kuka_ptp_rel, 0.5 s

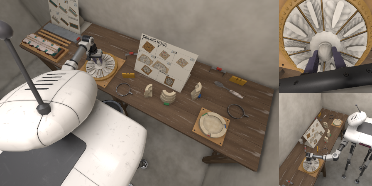R joints -90 91 92 76 89 88 163, 614 482 77, 0 0 -100, -51 86 0, 35. Torso joints 666. Base. Camera 167 -247 965, 36 29 -89, 50 -86 -7

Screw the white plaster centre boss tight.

PTP_REL {A1 -0.18, A2 -0.02, A3 -0.01, A4 0.15, A5 0.04, A6 -0.07, A7 0.24}
GRIP(46.5)
